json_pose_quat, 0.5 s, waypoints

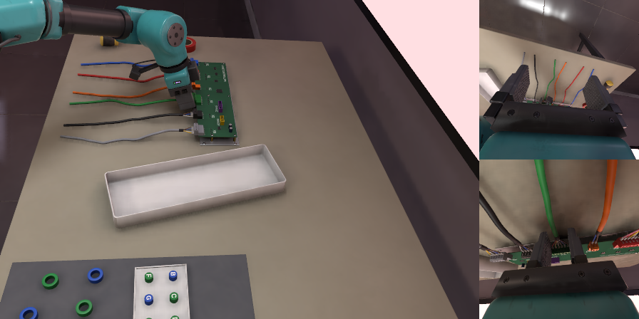R 867 -3 26, 28 -5 -96, 21 98 1, 30. L 524 80 212, 0 0 -100, 16 99 0, 94. Camera 629 -839 663, 32 65 -69, 93 -34 11
{"right": {"position": [0.867, -0.003, 0.026], "rotation": [0.144, 0.106, 0.984, -0.011], "gripper": 0.030}, "left": {"position": [0.524, 0.080, 0.212], "rotation": [0.000, 0.082, 0.997, 0.000], "gripper": 0.094}}

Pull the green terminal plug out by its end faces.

{"right": {"position": [0.864, 0.004, 0.026], "rotation": [0.138, 0.142, 0.980, -0.017], "gripper": 0.000}, "left": {"position": [0.525, 0.078, 0.212]}}
